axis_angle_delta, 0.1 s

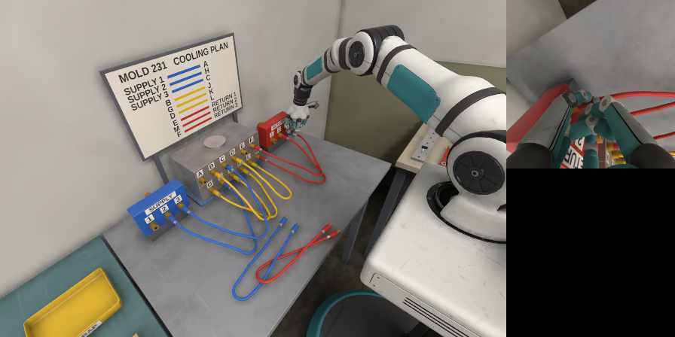R 708 -360 84, 17 3 -99, -22 98 0, 15, tips 0 -10 148, -15 4 119, 8 16 150, -10 15 150, 21 7 91. Base. Camera 140 459 678, 57 -53 -63, -73 -68 -9

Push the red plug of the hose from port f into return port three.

position: -0.3 0.1 -0.2; rotation: 0.34 -0.67 0.66 0.3; gripper: 0.1; thumb: 0.0 2.0 -1.3; index: -0.2 0.1 -0.3; middle: -0.8 -1.8 -1.0; ring: 1.1 -1.7 -1.0; little: 0.0 -0.1 0.3
base: 0.0 0.0 0.0
